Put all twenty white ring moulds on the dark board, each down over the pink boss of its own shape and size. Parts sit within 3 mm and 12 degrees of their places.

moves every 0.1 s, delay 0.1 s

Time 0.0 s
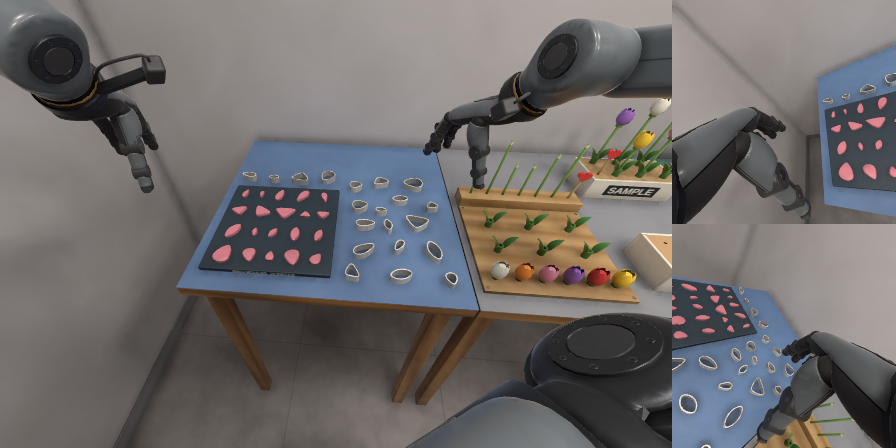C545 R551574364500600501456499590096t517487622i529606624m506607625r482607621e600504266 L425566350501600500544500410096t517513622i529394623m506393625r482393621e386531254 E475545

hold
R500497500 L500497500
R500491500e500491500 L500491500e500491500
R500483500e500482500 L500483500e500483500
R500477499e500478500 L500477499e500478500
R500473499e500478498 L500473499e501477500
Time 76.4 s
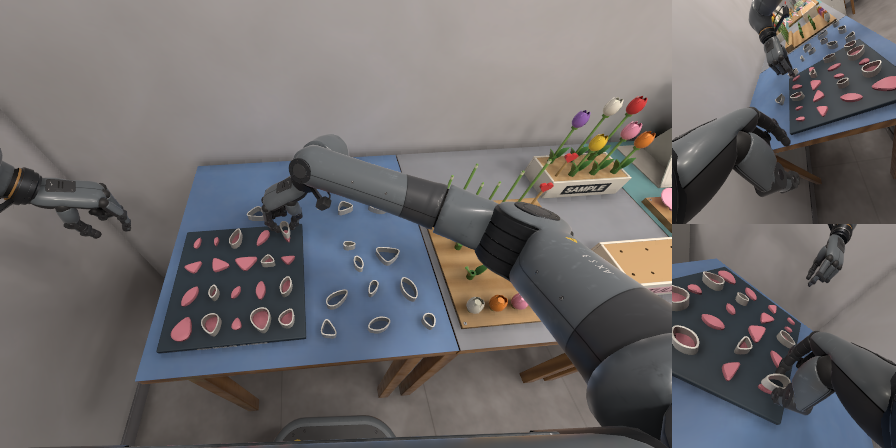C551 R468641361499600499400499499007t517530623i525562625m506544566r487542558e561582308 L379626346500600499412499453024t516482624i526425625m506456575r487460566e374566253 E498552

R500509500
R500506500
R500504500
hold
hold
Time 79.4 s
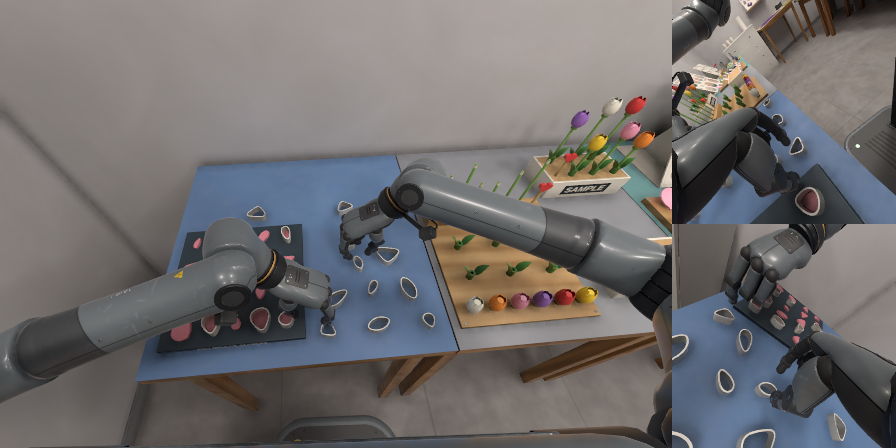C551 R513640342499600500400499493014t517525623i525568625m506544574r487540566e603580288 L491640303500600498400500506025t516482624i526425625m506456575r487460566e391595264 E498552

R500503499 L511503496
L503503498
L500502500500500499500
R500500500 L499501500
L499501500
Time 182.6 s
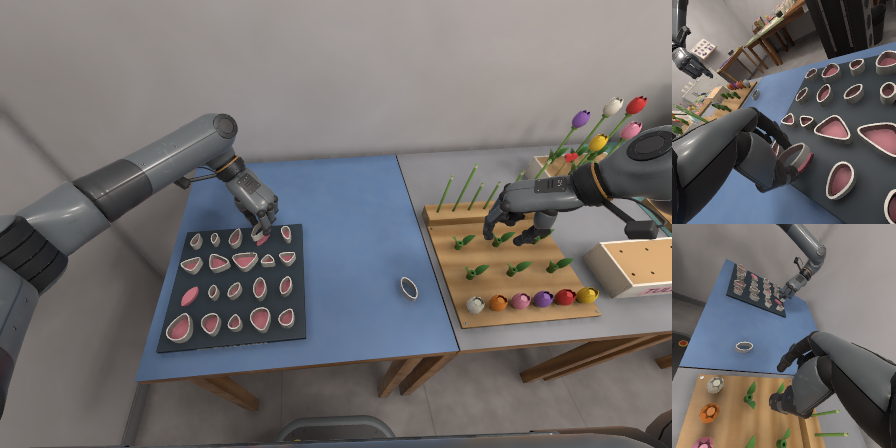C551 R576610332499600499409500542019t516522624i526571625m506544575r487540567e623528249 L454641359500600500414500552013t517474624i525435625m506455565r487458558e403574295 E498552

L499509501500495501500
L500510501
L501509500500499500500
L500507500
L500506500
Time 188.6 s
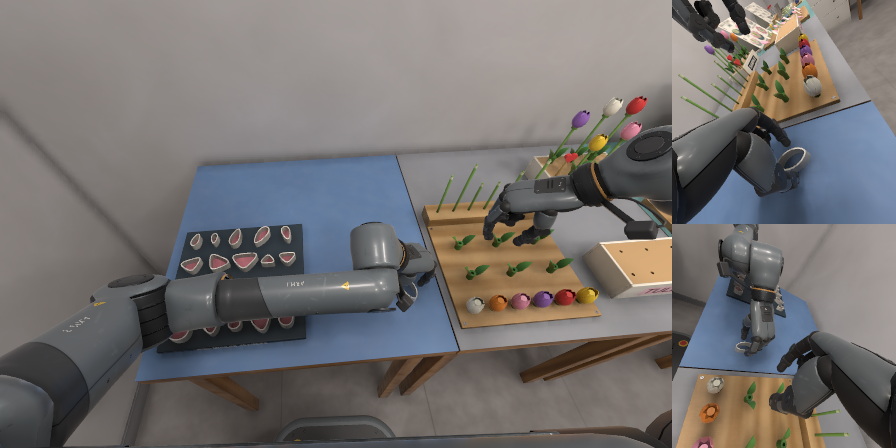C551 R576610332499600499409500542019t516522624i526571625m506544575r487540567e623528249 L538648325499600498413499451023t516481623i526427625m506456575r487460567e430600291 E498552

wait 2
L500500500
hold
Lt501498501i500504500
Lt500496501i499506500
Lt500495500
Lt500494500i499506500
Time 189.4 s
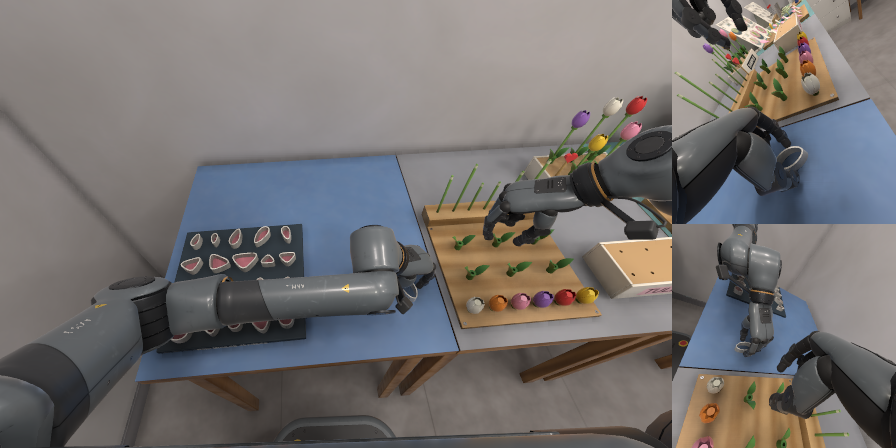C551 R576610332499600499409500542019t516522624i526571625m506544575r487540567e623528249 L538649324499600498413499451019t517478624i526431625m506456575r487460567e430601290 E498552

Lt500494500i499506500
Lt501500500i499504500
Lt501497499i500505499r500500499
Lt501493498i499507497m500500497r500500497
hold
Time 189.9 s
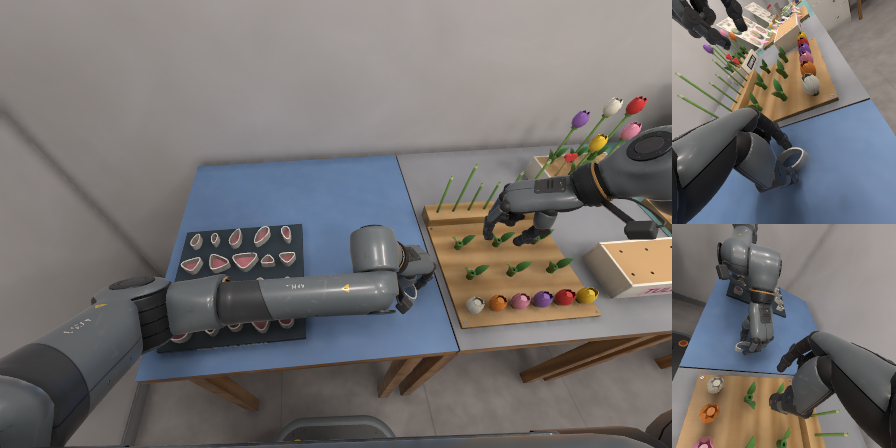C551 R576610332499600499409500542019t516522624i526571625m506544575r487540567e623528249 L538649325500600498413499451015t517477624i525434626m506456575r487460567e430601290 E498552

L500495500t500490498i499508498m500500497r500500497
L500489500t501491498m500500497r500500497
L500482500m500500497r500500497
L498478499t502492499m500500497r500500497
L488482499500502500500
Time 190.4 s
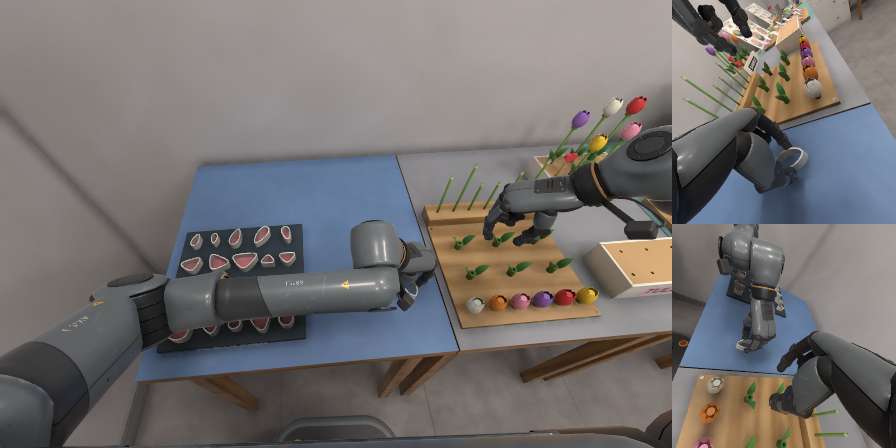C551 R576610332499600499409500542019t516522624i526571625m506544575r487540567e623528249 L538645325500600498413499451013t515475623i525435625m506456570r487460562e430600291 E498552

L476488499500505500500m500500497r500499498
L460493499500508500500
L449494498500510500500
L444495497500511500500m500499499r500499499e447476489
L444496497500511500500
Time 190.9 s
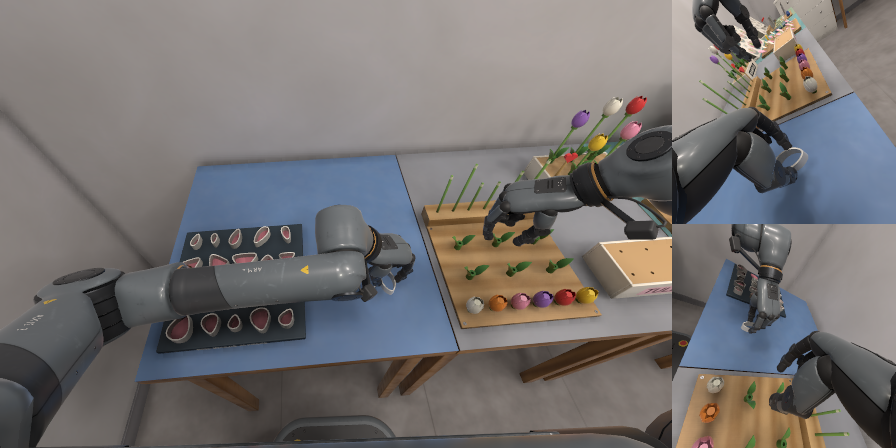C551 R576610332499600499409500542019t516522624i526571625m506544575r487540567e623528249 L520638324500600499408499462013t516475624i525435625m506456566r487459559e409591289 E498552

L444497498500512500500
L444498498499512501500
L444498498499511501500
L444498498499511500500
L444499498499511500500
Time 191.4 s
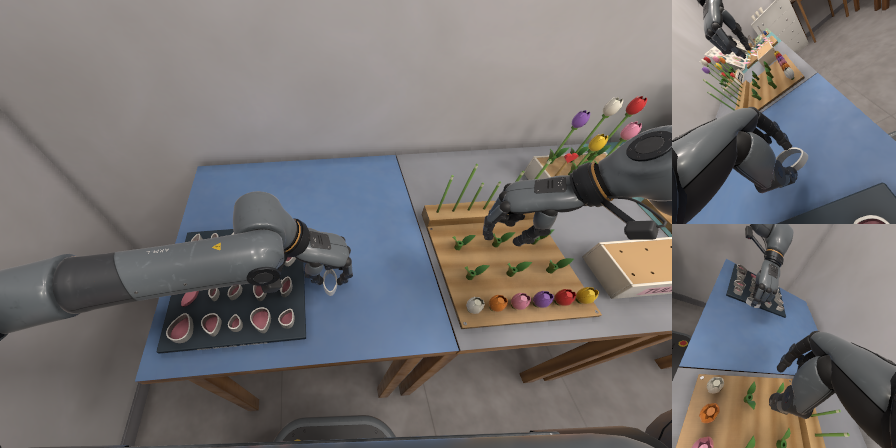C551 R576610332499600499409500542019t516522624i526571625m506544575r487540567e623528249 L493637322499600499402499480014t516475624i525435625m506455566r487458558e390578280 E498552

L444499498500511500500
L443500498500511501500
L443501498499511501500t503492499
L444501499499512501500
L443502499499512500500
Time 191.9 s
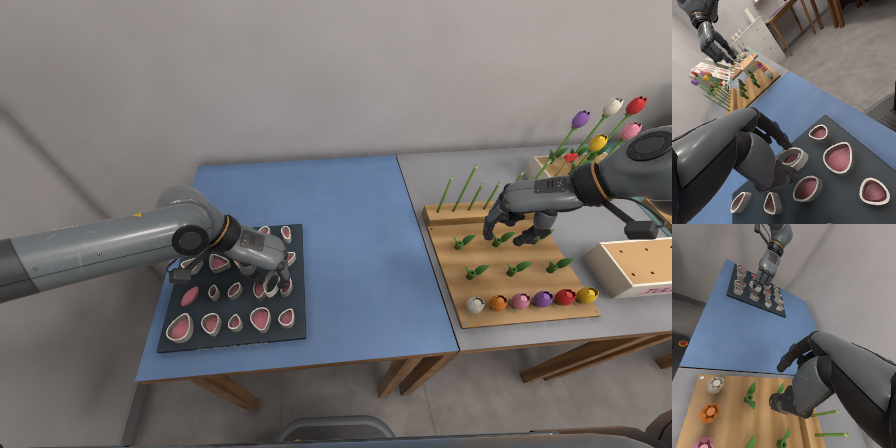C551 R576610332499600499409500542019t516522624i526571625m506544575r487540567e623528249 L460636321499600499400499502014t516475624i525435625m506455566r487458558e376559265 E498552

L443502498499511500500
L443503498500511500500
L444504498500511501500
L446504498499511501500e497490492
L459505498499508501500e499493497
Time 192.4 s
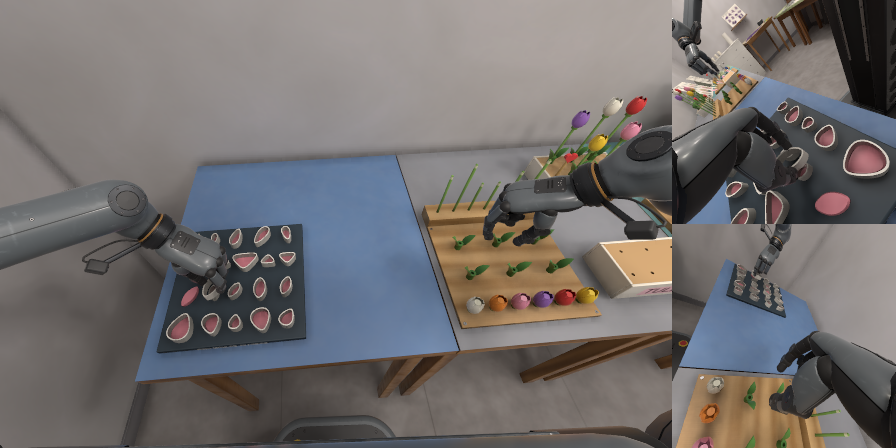C551 R576610332499600499409500542019t516522624i526571625m506544575r487540567e623528249 L430638319499600500403499523014t517475624i525435625m506455566r487458558e373552257 E498552

L473506500500505500500
L487506500500503500500
L496504500
L500502500
hold
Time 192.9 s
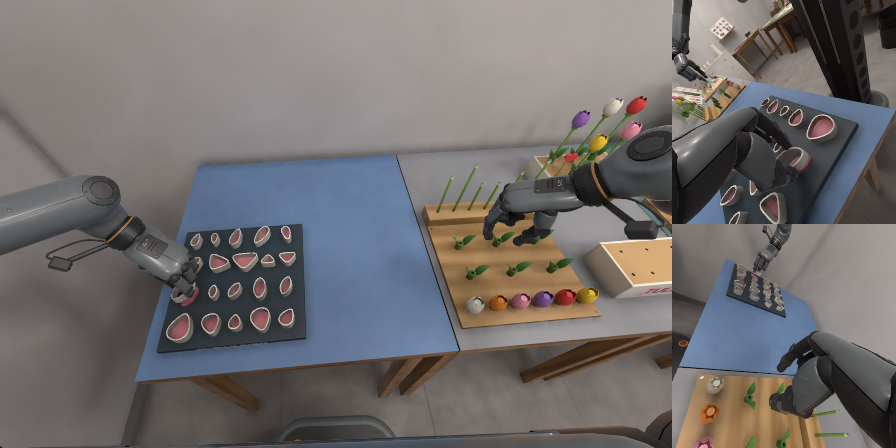C551 R576610332499600499409500542019t516522624i526571625m506544575r487540567e623528249 L420640319499600499405499530014t517475624i525435625m506455566r487458558e373552257 E498552

L500501500
hold
hold
hold
L501505499499498501500
L501510499499497501500
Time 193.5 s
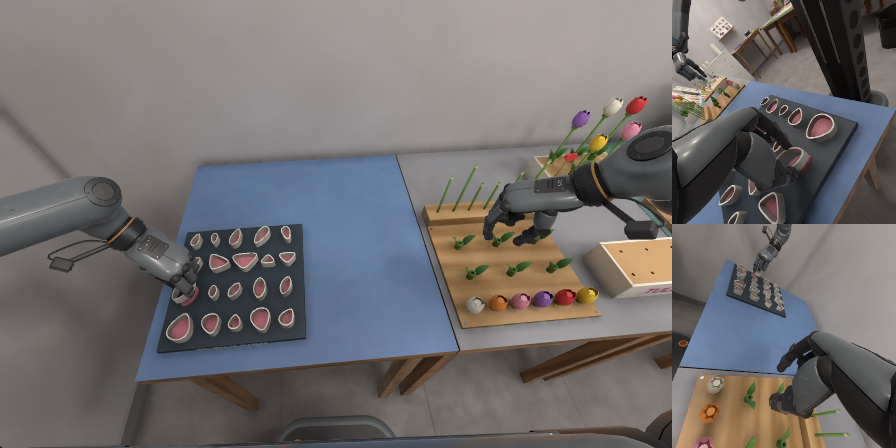C551 R576610332499600499409500542019t516522624i526571625m506544575r487540567e623528249 L420641319499600499405499530014t517475624i525435625m506455566r487458558e373552257 E498552

L500511500500498500500
L499509500
L500507500
L500504500
L500502500
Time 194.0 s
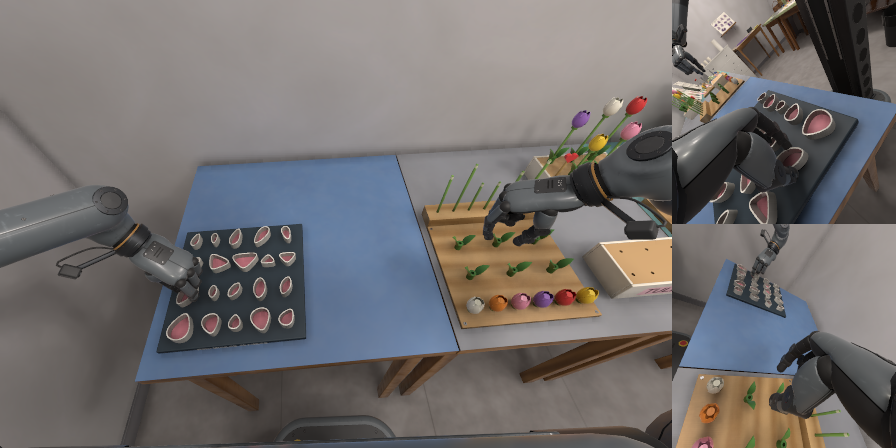C551 R576610332499600499409500542019t516522624i526571625m506544575r487540567e623528249 L420646319499600498404499527014t517475624i525435625m506455566r487458558e373555258 E498552

hold
hold
hold
Lt501496499i500504499
Lt500501500i500501500
Li500499500
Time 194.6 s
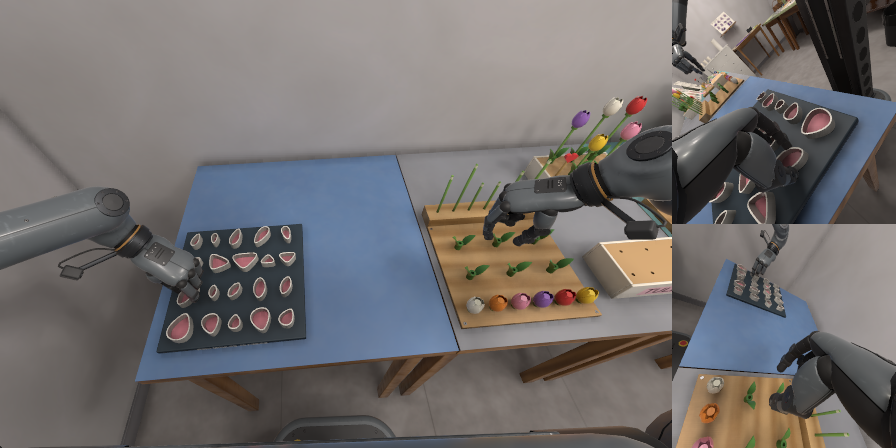C551 R576610332499600499409500542019t516522624i526571625m506544575r487540567e623528249 L420646319499600499404499527015t517476624i525434626m506455566r487458558e373555258 E498552

Lt500501500i500498500
Lt500502500i500498500
Lt500503500i500497500
Lt500505500i500494500m500501503r500501503
Lt500502500i500496500m500500505r500501505
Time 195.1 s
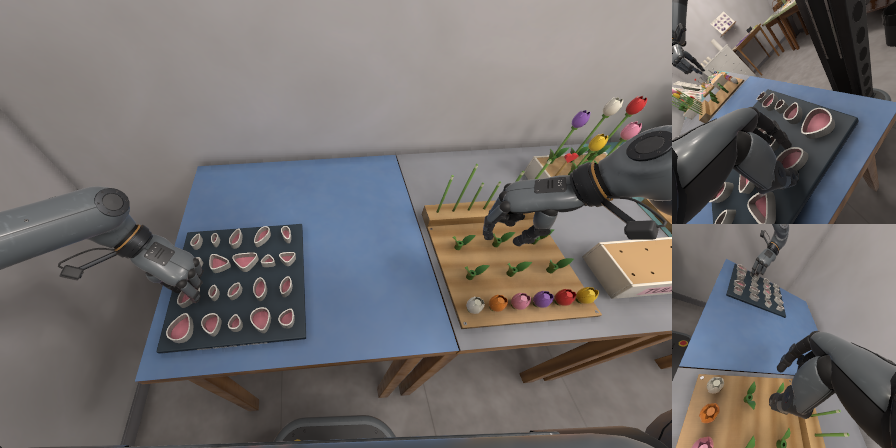C551 R576610332499600499409500542019t516522624i526571625m506544575r487540567e623528249 L420646319499600499404499527020t516479624i526430626m506455566r487458559e373555258 E498552

Li500498499m500501507r500501506
Lm500500506r500501505
hold
Lm500500502r500500502
L500498500
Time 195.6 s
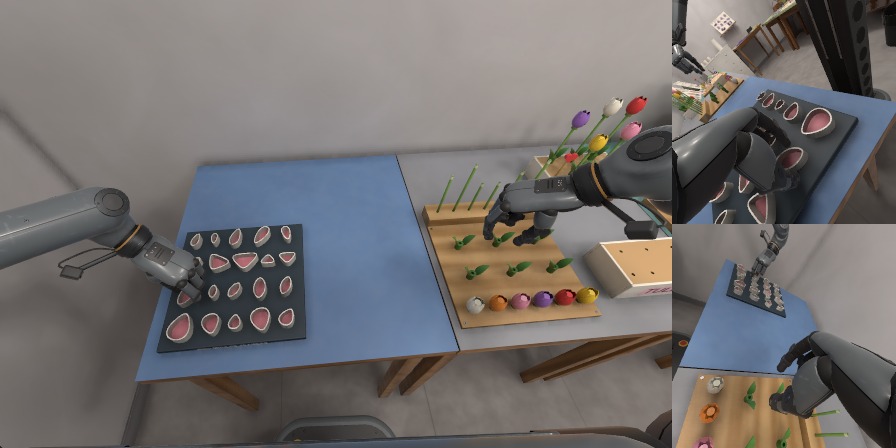C551 R576610332499600499409500542019t516522624i526571625m506544575r487540567e623528249 L420646319498600499404499527022t516480624i526428625m506456574r487460566e373555258 E498552

L499494500m500500501r500500501
L499488500
L500482499
L497480500500498500500
L491482501500494500500
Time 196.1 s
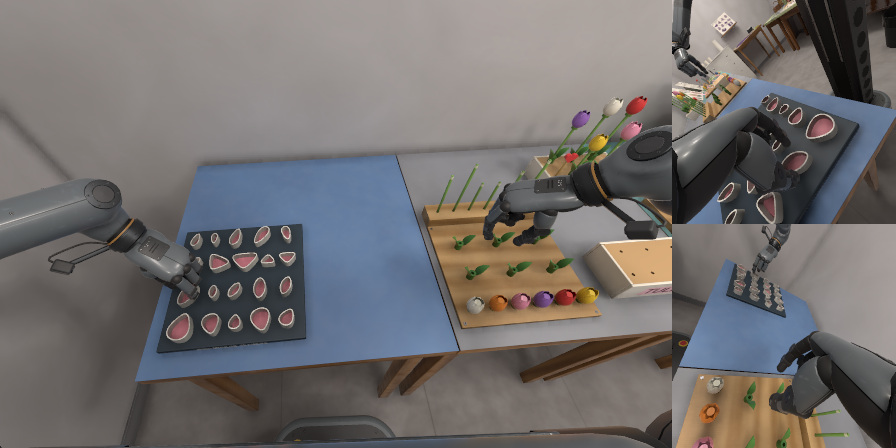C551 R576610332499600499409500542019t516522624i526571625m506544575r487540567e623528249 L420639319498600499404499526022t516480624i526428625m506456575r487460567e373550256 E498552

L482484503500490500500
L473485504500486500500
L468485505500483499500
L467486505500482499500
L468488505500482500500
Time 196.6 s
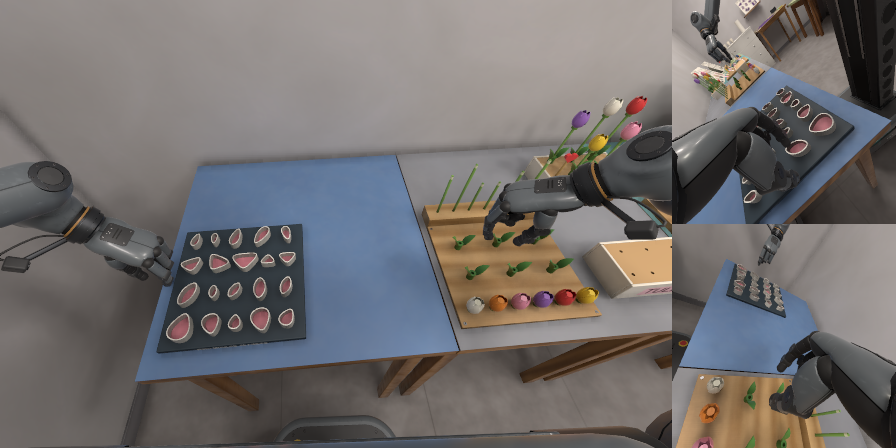C551 R576610332499600499409500542019t516522624i526571625m506544575r487540567e623528249 L408632321499600499400499504022t516480624i526428625m506456575r487460567e372543251 E498552

L468489505500482500500
L467490506500482500500
L467491505500483500500
L468493505500483500500
L467495505500482500500
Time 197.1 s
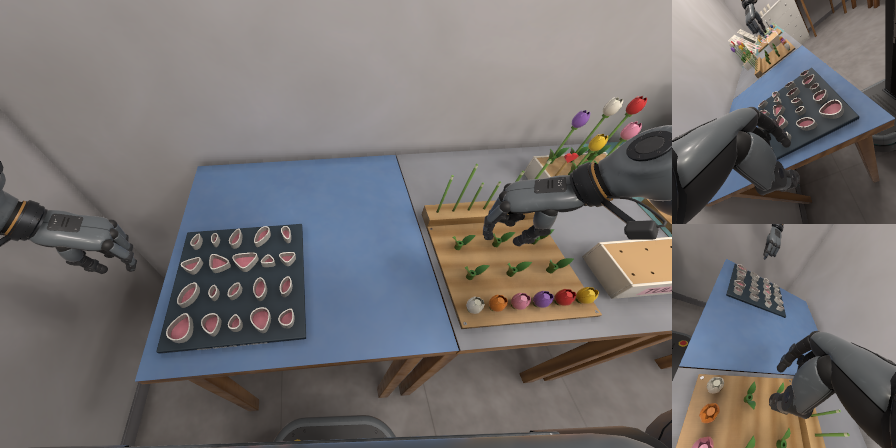C551 R576610332499600499409500542019t516522624i526571625m506544575r487540567e623528249 L390626324499600498404499471022t516480624i526428625m506456575r487460567e373535245 E498552

L472498505500485500500
L480501503500490500500
L489503502500494500500
hold
hold
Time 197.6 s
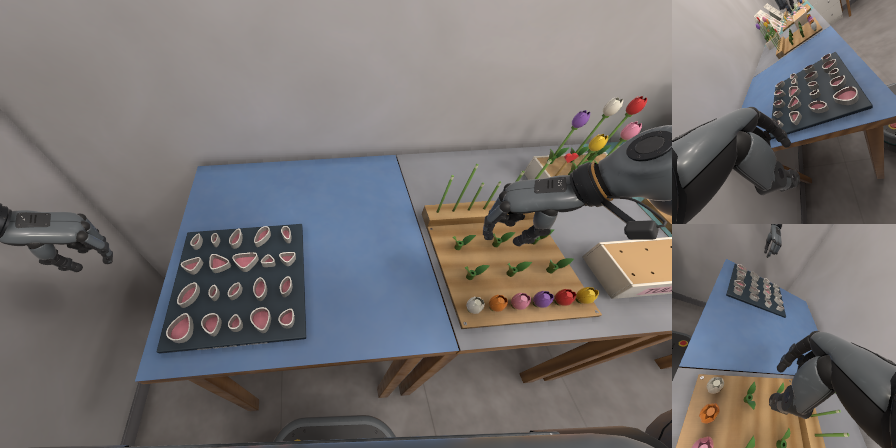C551 R576610332499600499409500542019t516522624i526571625m506544575r487540567e623528249 L379626326500600498412499452022t516480624i526428625m506456575r487460567e373534244 E498552

hold
hold
hold
hold
hold
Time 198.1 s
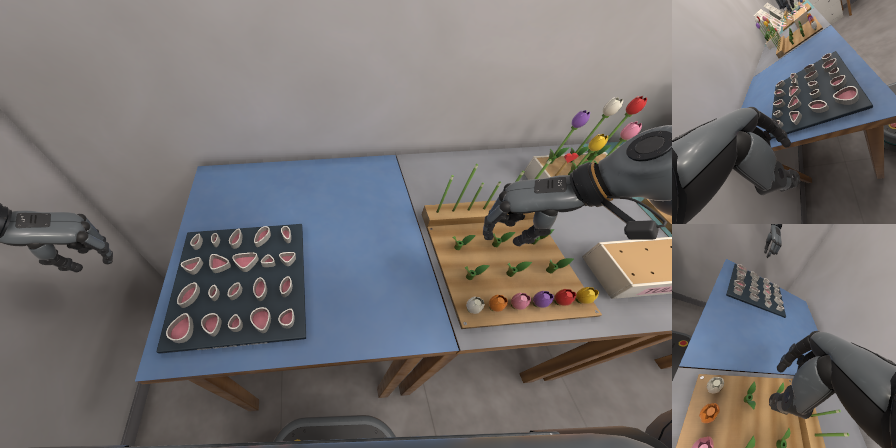C551 R576610332499600499409500542019t516522624i526571625m506544575r487540567e623528249 L380626326500600498412499452022t516480624i526428625m506456575r487460567e373534244 E498552

hold
hold
hold
hold
hold
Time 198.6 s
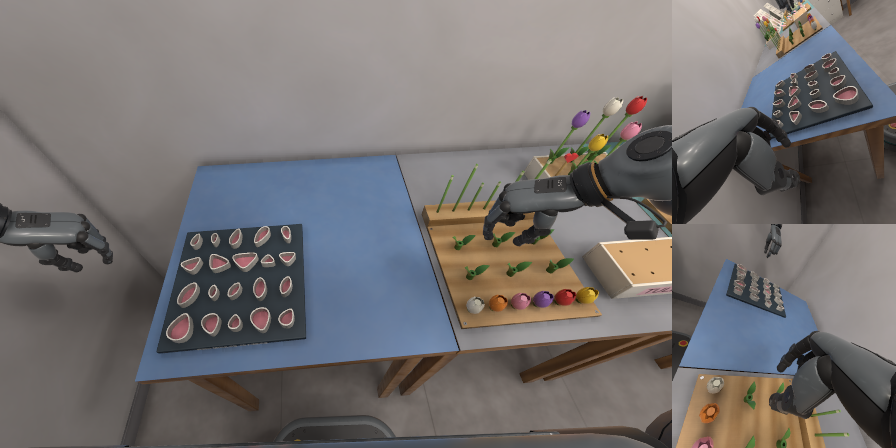C551 R576610332499600499409500542019t516522624i526571625m506544575r487540567e623528249 L380626326500600498412499452022t516480624i526428625m506456575r487460567e373534244 E498552

done
